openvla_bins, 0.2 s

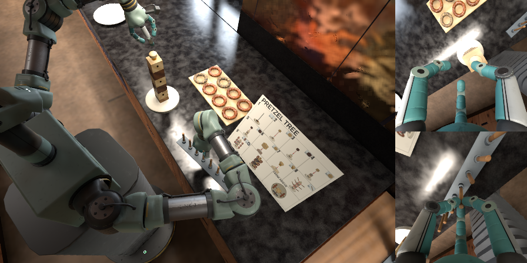R 29 85 949, 0 49 87, -72 60 -35, 6, tips 0 -10 146, 9 5 146, -11 6 146. L -207 -396 927, 26 42 87, 45 75 -49, 45, tips 0 31 147, 26 -15 146, -26 -15 147. Base. Camera 1888, 1 -50 -87

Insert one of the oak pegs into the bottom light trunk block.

128 121 120 131 128 127 0 128 127 128 129 129 129 127 129 128 128 128 128 128 128 128 81 128 128 128 128 128 128 128 128 128 128 128 128
